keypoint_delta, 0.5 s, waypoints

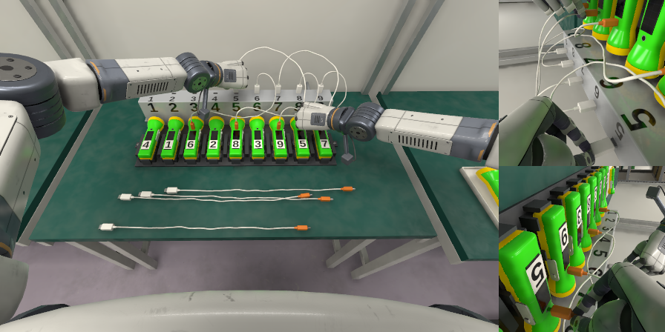R 172 510 543, -1 60 80, -100 -1 -1, 0, tips 15 42 124, 17 52 125, 6 45 63, -10 43 56, -22 42 51. L -46 450 653, -5 60 80, -100 -2 -4, 0, tips 15 -39 124, 16 -53 125, 6 -45 63, -10 -42 56, -22 -42 51. Base. Head 0 55. Camera 606, 0 82 57, 100 0 0

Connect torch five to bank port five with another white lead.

R506527499501501499501502499t502511496i501487495m500500501r499500500l501499500 L497519500498501499498501499t502483493i503516493m500500500r500500500l501501501 B500500500
